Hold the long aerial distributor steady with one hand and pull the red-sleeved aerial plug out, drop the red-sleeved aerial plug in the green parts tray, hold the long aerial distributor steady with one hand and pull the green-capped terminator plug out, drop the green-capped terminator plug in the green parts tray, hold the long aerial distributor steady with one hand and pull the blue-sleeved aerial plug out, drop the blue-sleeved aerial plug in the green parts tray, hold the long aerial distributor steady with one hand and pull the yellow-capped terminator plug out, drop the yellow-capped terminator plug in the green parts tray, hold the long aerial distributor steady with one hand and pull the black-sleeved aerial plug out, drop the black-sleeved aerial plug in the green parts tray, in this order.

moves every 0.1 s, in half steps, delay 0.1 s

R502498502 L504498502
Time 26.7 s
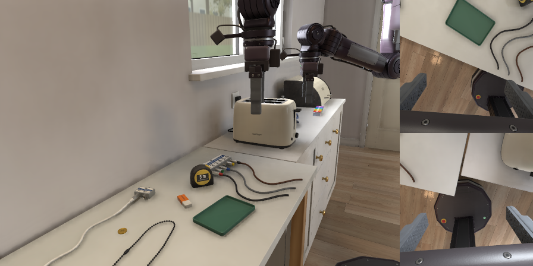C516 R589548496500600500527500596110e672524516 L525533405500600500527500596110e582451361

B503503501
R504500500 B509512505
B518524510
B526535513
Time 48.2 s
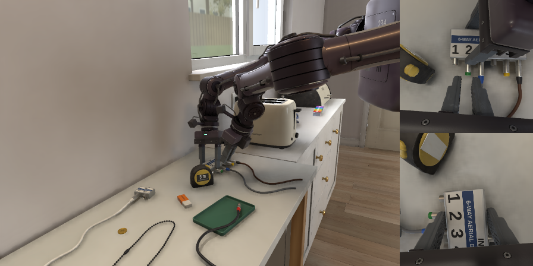C516 R499603484494594467423517561056e571512527 L511594474464589529564500577014e539511381

L497516508e501502516
L500506498502500500500
hold
hold
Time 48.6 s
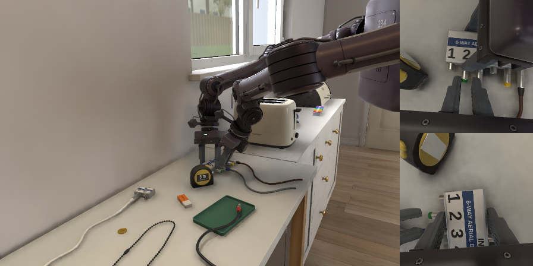C516 R499603484494594467423517561056e571512527 L510596475463588529562500579014e539511383

hold
hold
hold
L501498496
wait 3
L500506498
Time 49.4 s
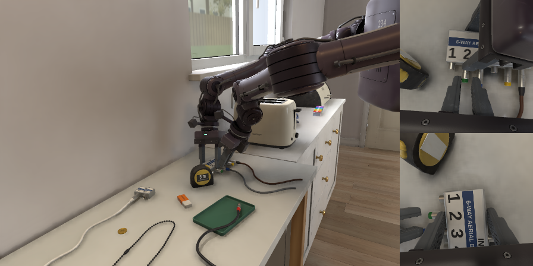C516 R499603484494594467423517561056e571512527 L510596475463588529562500578014e539511382

L498514500
L498520502
L498522502
L498522502
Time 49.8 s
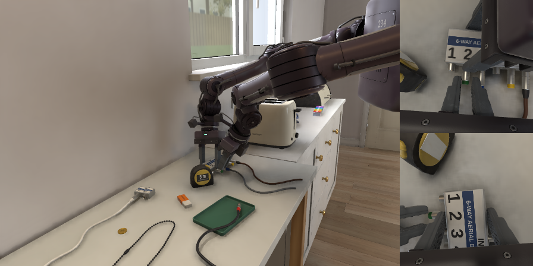C516 R499603484494594467423517561056e571512527 L509600475463588529562500578014e540513383

L498520502
L498514502500500502500
L500508500
L502502498500500500500
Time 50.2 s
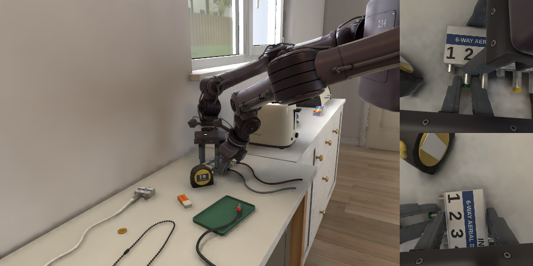C516 R499603484494594467423517561056e571512527 L509604476463588529562500578014e540515385

hold
L500498498
L500498498500500500486
hold
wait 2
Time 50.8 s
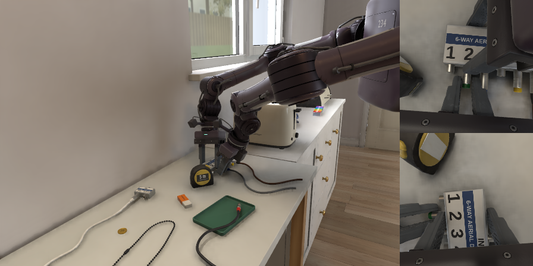C516 R499603484494594467423517561056e571512527 L509604476463588529562500578013e540515385

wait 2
L502498498
R502502500 L507498495
L514498490
L521498483
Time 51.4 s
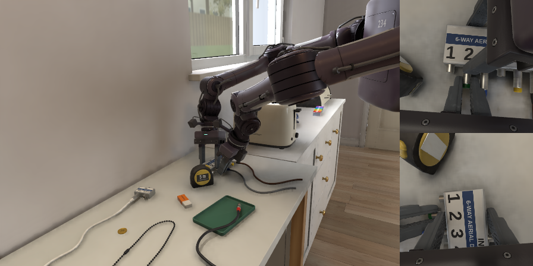C516 R500603484495594466423518561056e571512527 L509604475463588529562500579010e540515384

R499504504 L528498478
L530500477
L523498482
R504502499 L512500492
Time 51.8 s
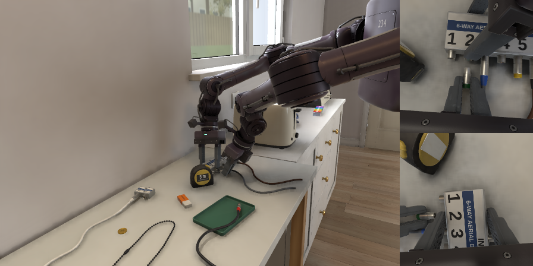C516 R499603484494594467423517561056e571512527 L514604472463588529562500578010e540516380

L503500496
hold
hold
L502482498e497488504
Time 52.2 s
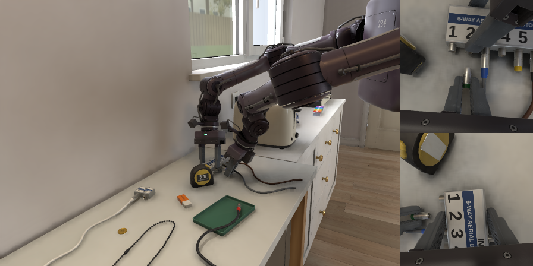C516 R499603484494594467423517561056e571512527 L514604471463588529562500578010e540516380

L502462498e494478499
L500442498e493472495
L499430492500502500500e493468484
L495442473500506500500e495470469
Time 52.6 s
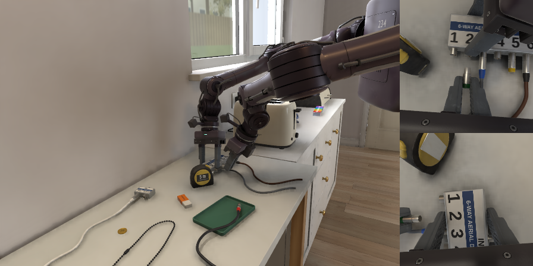C516 R499603484494594467423517561056e571512527 L514595471463588529562500578010e539510378

L488462451500508500500e497476447
L482480426500510500500e503482423
L476492406500512500500e512488407
L473498398500512500500e520488398
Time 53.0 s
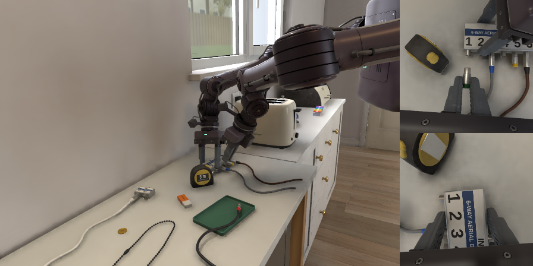C516 R499603484494594467423517561056e571512527 L511587458465588531567501574010e539505361

L475500396500512500500e527486403
L474500394500512500500
L473500396500512500500
L473500396500512500500
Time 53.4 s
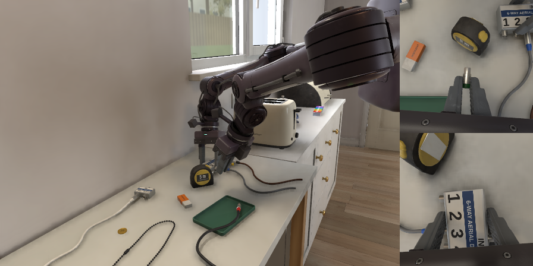C516 R499603484494594467423517561056e571512527 L505587435468588535574500567010e547502339

L473500396500512500500
L475502400500512500500e540488446
L477508409500512500500e533490459
L482524430500510500500
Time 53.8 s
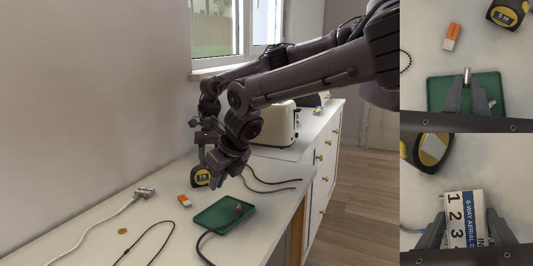C516 R499603484494594467423517561056e571512527 L499588413472588538580500560010e557500325

L488542451500506500500
L496546475
L501538492
L502522502
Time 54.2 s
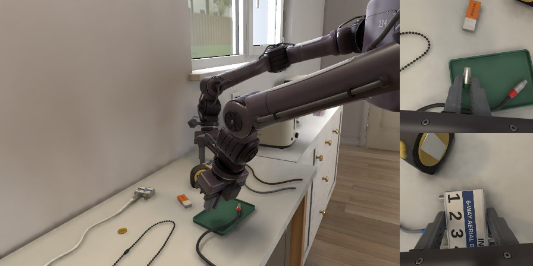C516 R499603484494594467423517561056e571512528 L496597403473588539583500556010e559504324

hold
hold
L502498500
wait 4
L502498502
hold
hold
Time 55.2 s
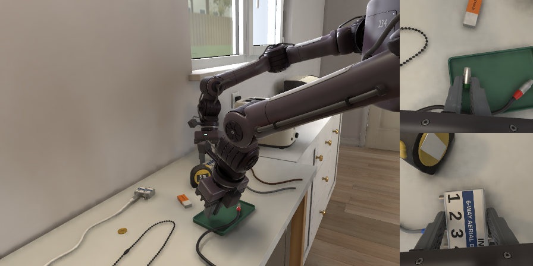C516 R499603484494594467423517561056e571512527 L496599404473588539582500557010e558504324

hold
L502510500500500500514
L502522500500500500511
L502516500
L502500500
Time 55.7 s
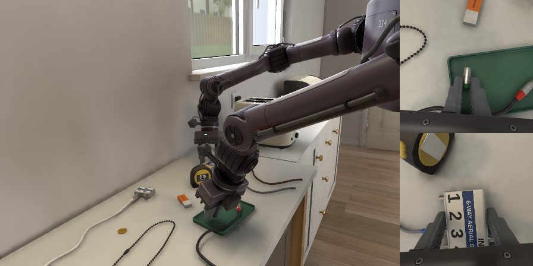C516 R499603484494594467423517561056e571512527 L496602404473588539582500557010e558505325

L502482502
L502464502
L503446509e496476501
L507440519498496498500
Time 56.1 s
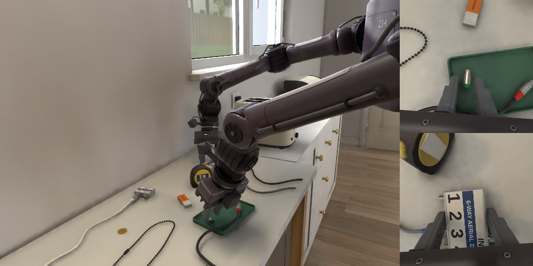C516 R499603484494594467423517561056e571512527 L496596404473588539582500557021e558502324

L513452543500492500500
L521470567500492500493
L526486586500490500500
L530494599500488500500e452506565
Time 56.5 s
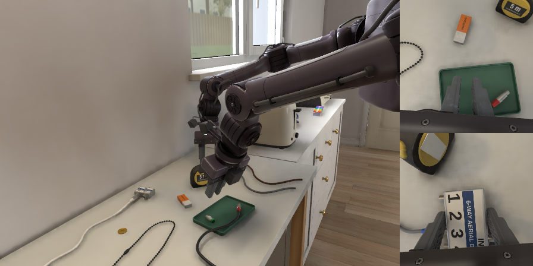C516 R499603484494594467423517561056e571512527 L499588415471588537579500561014e554501329

L531500603500488500500e450508579
L531498603500490500500e453510581
L531498603500490500500e458516588
L531498603500488500500e462514593
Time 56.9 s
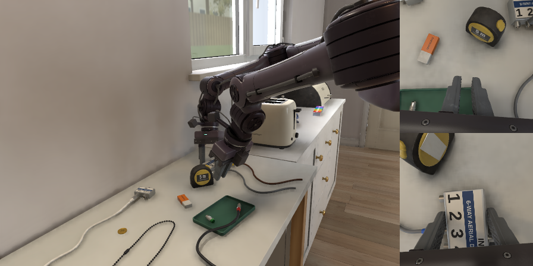C516 R499603484494594467423517561056e571512527 L506587438468588535574500568014e544503347

L531500601500488500500e468514600
L529498600500490500500e478514606
L529502602500490500500e485516609
L526512598500490500500e494518606
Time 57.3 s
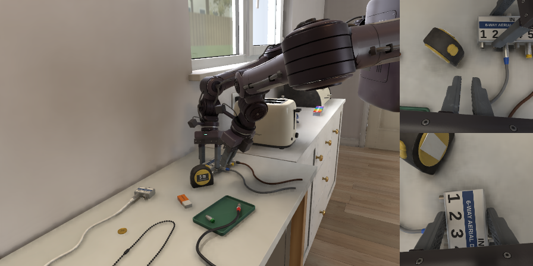C516 R499603484494594467423517561056e571512527 L512588461466588532567500574014e538506369

L514526586500490500500
L504536570500492500500
L501532543
L499522516502498502500
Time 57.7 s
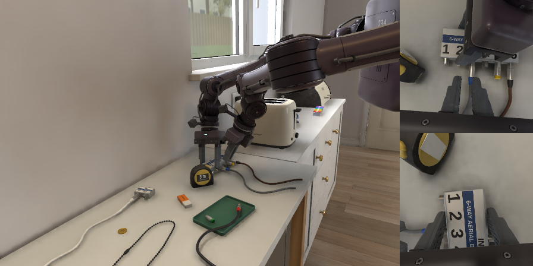C516 R499603484494594467423517561056e571512527 L514594479464589529562500578014e540511387

hold
L501502496500500500500
hold
hold
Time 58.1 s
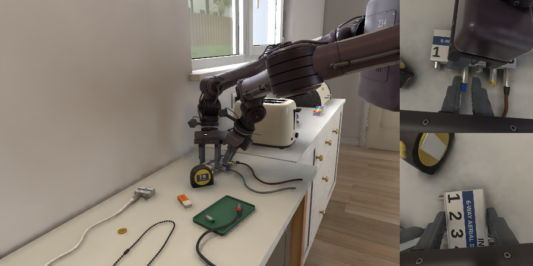C516 R499603484494594467423517561056e571512527 L514596480463588529562500579014e540512388

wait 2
L501500496
hold
L501498496
hold
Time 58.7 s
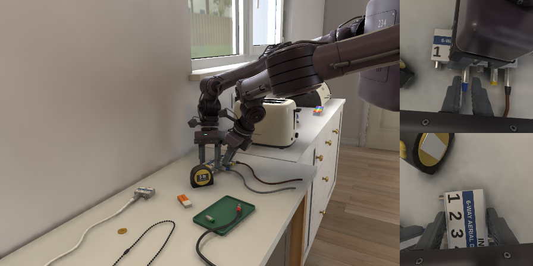C516 R499603484494594467423517561056e571512527 L514596479464589529562500579014e540512387

hold
hold
L500506500
L498514500
L498520502
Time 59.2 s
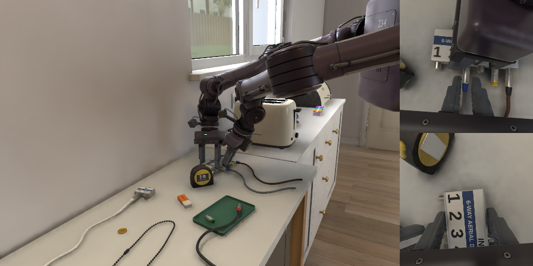C516 R499603484494594467423517561056e571512527 L513598479463589529562500579014e540513387

L497522504502500502500
L498522502
L498518502
L498514500e502502511
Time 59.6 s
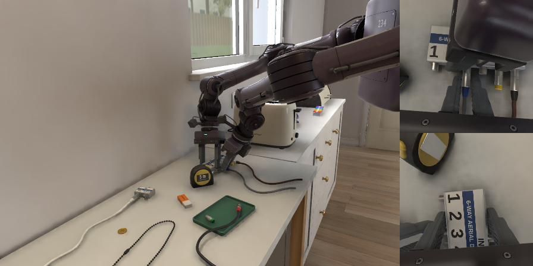C516 R499603484494594467423517561056e571512527 L513603480463588529562500579014e541516389

L500508500
hold
hold
L500498498500500500486
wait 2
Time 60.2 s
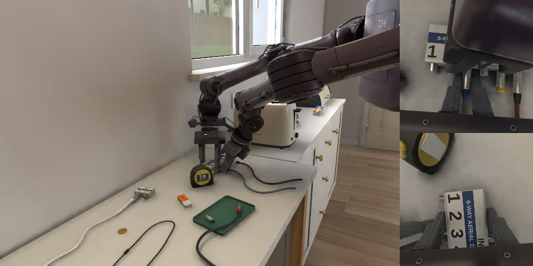C516 R499603484494594467423517561056e571512527 L512604481463588529562500579014e541515389

hold
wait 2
L503500496
R502502500 L507500493
L514498488
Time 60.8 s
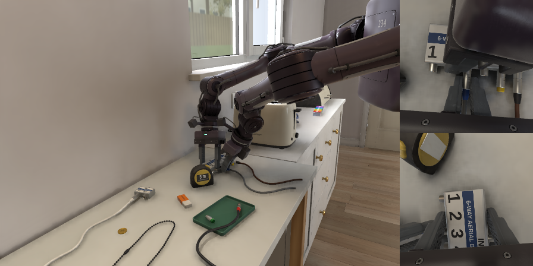C516 R499603484494594467423517561056e571512527 L512604481462588529562500579010e541516389

R500502502 L521500483
R497504506502500500514 L528500478
R497504506502500502507 L532500477
R502502500 L521498483
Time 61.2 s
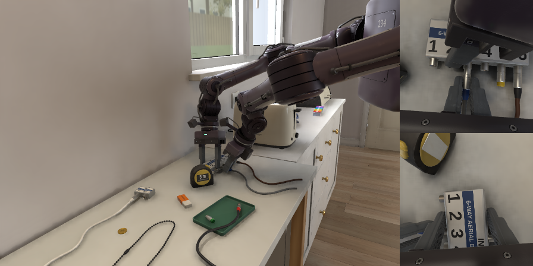C516 R499603484495594467423517561056e571512527 L516604477462588529562500579010e541516385

R504502499 L510500492
L503500496
hold
hold
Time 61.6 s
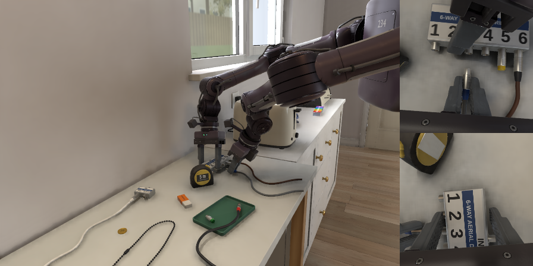C516 R499603484495594466423517561063e571512527 L518604476463588529562500579010e541516385

hold
hold
R502492498 L502480498
R500482500 L502460498
R498466502 L501436496500502500500e491466494
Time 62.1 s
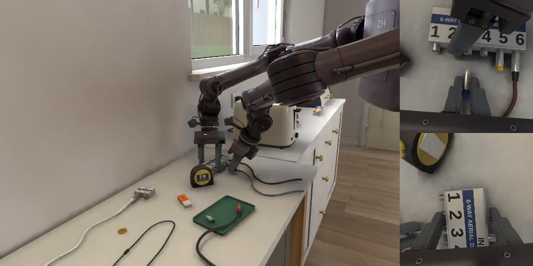C516 R499602485494594466423517561063e571512528 L518600476463588529562500579010e540515384

R498458502 L501416492500504500500e490454490
R501464504 L498408479498514500500
R508476512 L494416462498526498500
R519488520 L491432446500532498500
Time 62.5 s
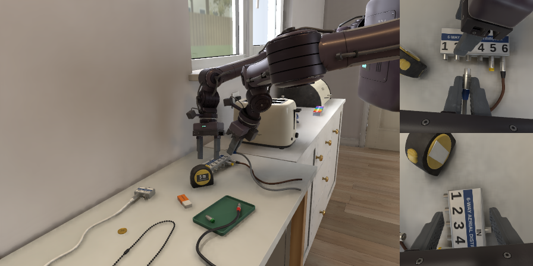C516 R499595487494594467423517561063e572508530 L517582472466588533570500571010e538504376

R524494526 L490450431500536500500
R529498531502500498500 L489472425500536500500e512480407
R531498534 L487488425500536500500e517484412
R531498534 L489498423500536500500e522488419
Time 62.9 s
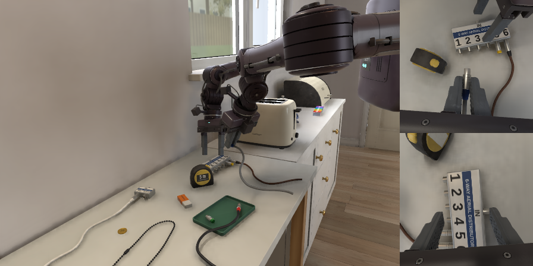C516 R504594493495594468423517561063e577508536 L514575456477588541587500550010e540499356

R529500531e521496522 L489500423500536500500
R523498522 L487500425500536500500
R514498513 L487498425500536500500
L487500423500536500500
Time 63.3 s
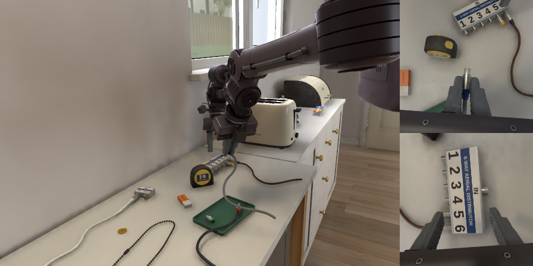C516 R509594499495594467423517561063e581507541 L511575440489588546597500524010e546497340

R502498500 L487500425500536500500
L489508425498536500500
L489518425498536500500
L491536435500534500500
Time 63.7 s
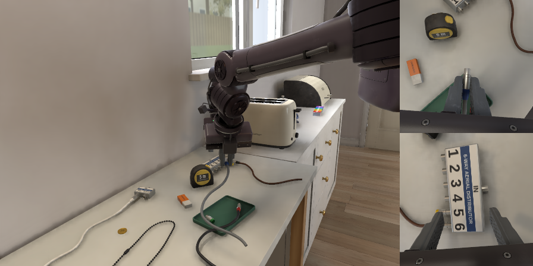C516 R509594499495594467423517561063e581507541 L508577423502588547600500496010e551496332

L492554450500530500500
L495570469500520500500
L500576486e486524520
L503566494498502502500
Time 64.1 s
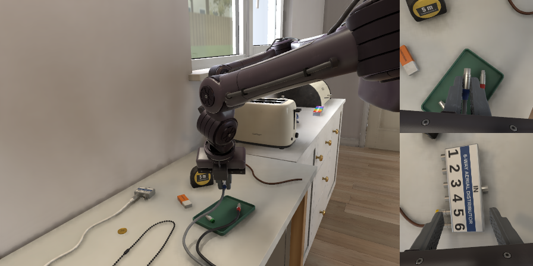C516 R509594499495594467423517561063e581507541 L507592415510588546598499481010e550500334

L502548498
L502526500
L502508498
L502500498
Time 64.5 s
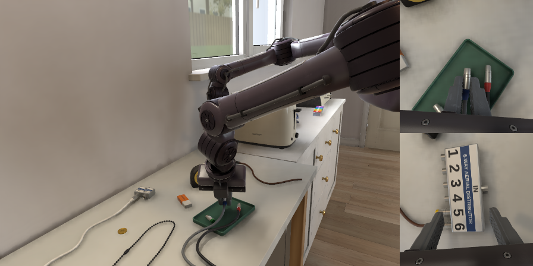C516 R509594499495594467423517561063e581507541 L507599415509589546598500480010e549503336

hold
L502498500
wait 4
R502498502 L504498503
hold
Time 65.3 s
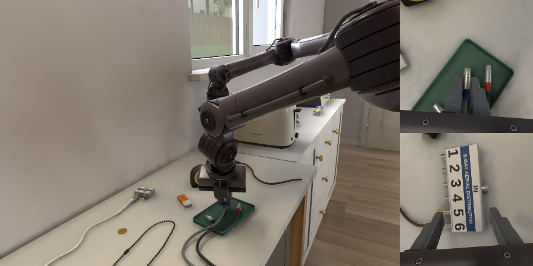C516 R509594499495594467423517561063e581507541 L507599415509589546598500480010e549503336

L502498500
hold
hold
L506510499502500500514
L508520499502500500511
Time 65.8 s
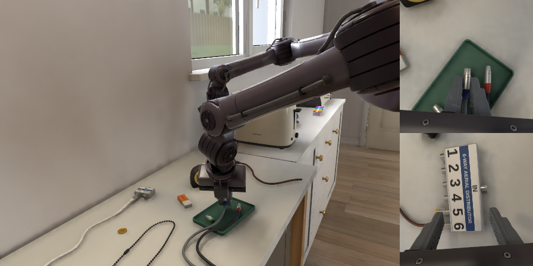C516 R509594499495594467423517561063e581507541 L507599416509588546598500480010e549503336

L507516497
L502500498
L502482500
L504464503
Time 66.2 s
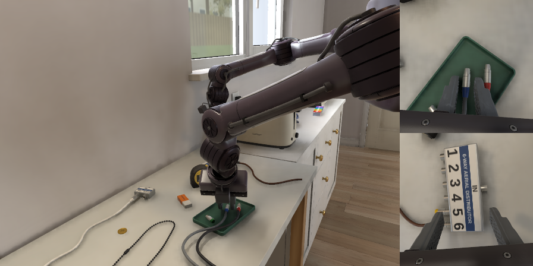C516 R509594499495594467423517561063e581507541 L507600415509588546598500480021e550504335

R504498499 L503448507500496500500
L504438515500490500500
L510452536500478500500
L512470559500468500493e490498512
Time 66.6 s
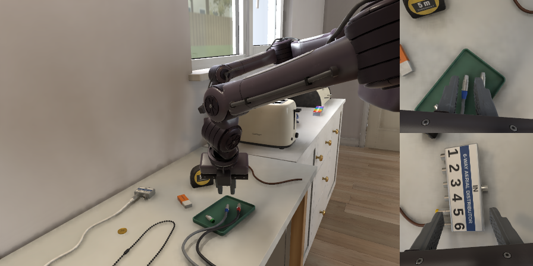C516 R509594499495594467423517561063e581507541 L508589420505588547599500490021e551501333

L517486578500466500500
L517494588500464500500
L519498591500464500500
L519498591500464500500
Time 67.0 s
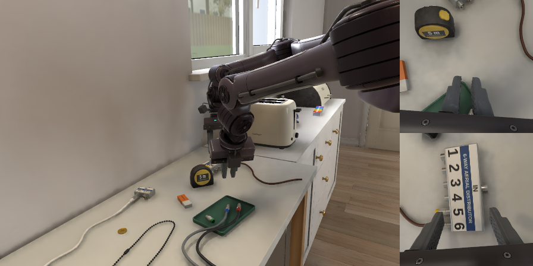C516 R509594499495594467423517561063e582507541 L512587438492588546599500517014e547503341

L521498591500464500500e469514572
L521498591502464500500e472514580
L519498591502464500500e475516585
L517498588500464500500
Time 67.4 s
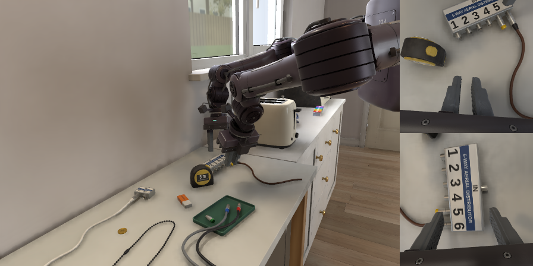C516 R509594499495594467423517561063e581507541 L515587459480588543590499543014e541507357

L519498589500464500500
L519498589500462500500
L518504584500464500500
L519514578500466502500e511518610
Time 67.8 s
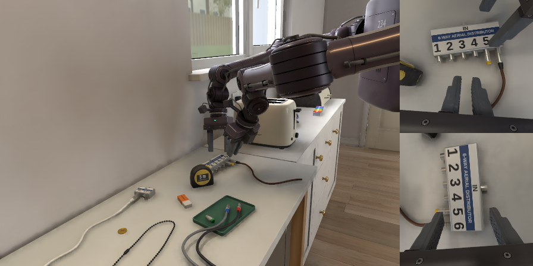C516 R509594499495594467423517561063e581507541 L519588479469588535575499566014e539511380

L514530561500470502500e517520590
L509538540500478500500e519524564
L505530517502488500500
L504516503
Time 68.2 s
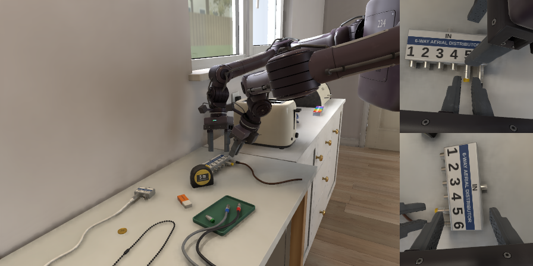C516 R509594499495594467423517561063e581507541 L521595489463588529562500578014e543516395

hold
hold
hold
R504510499 L500506500498500500500
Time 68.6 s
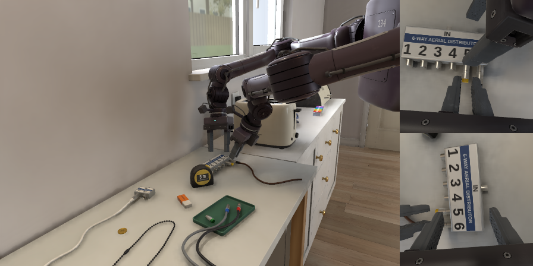C516 R509594499495594467423517561063e581507541 L521596489463588530562500578014e543516395

R507522497 L498514502
R507530495498500502500 L498520502
R507530495498500502460 L498522502
R505522495500502500460 L496524501
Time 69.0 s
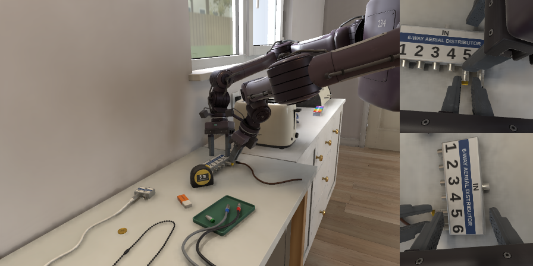C516 R510600499495594466423517561063e582510541 L520600490463588529562500578014e544518397

R505514495502500500460 L498520502
R503506496 L498514498
R502502498500500500490 L500508500
R502502498500500500490 L500504500
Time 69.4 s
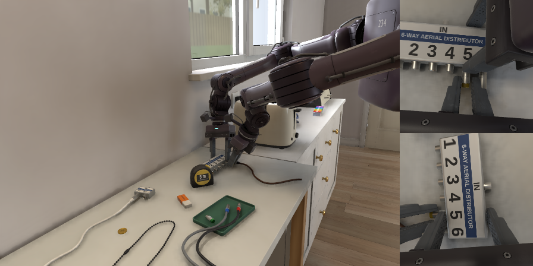C516 R510602498494594467423517561056e582511540 L519604490463588529562500578014e545520397

R502502498500500500490
hold
L502498498500500500486
hold
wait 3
